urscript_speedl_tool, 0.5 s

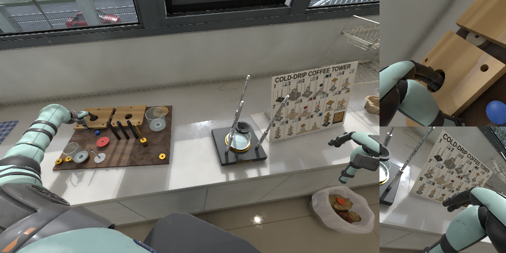R 342 331 160, 0 100 -1, 38 1 93, 81, tips 13 -10 103, 18 89 104, 3 90 105. L -547 573 504, 1 100 0, 4 0 -100, 56, tips 13 -5 105, 18 -74 105, 4 -74 105. Base. Head 22 45. Camera 1384, -3 77 64, 100 4 0

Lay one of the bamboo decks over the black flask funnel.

speedl(in_tool([0.000, 0.000, 0.000, 0.00, 0.00, 0.00]), a=5) # right
rq_move(0) # right
set_thumb([0.000, 0.000, 0.000]) # right
set_index([0.000, 0.000, 0.000]) # right
set_middle([0.000, 0.000, 0.000]) # right
speedl(in_tool([0.001, 0.000, 0.001, 0.00, 0.00, 0.00]), a=5) # left
rq_move(100) # left
set_thumb([0.001, -0.008, 0.000]) # left
set_index([0.000, 0.008, 0.000]) # left
set_middle([0.000, 0.009, 0.000]) # left
set_base([0.000, 0.000, 0.000])
set_head([0.00, 0.00])
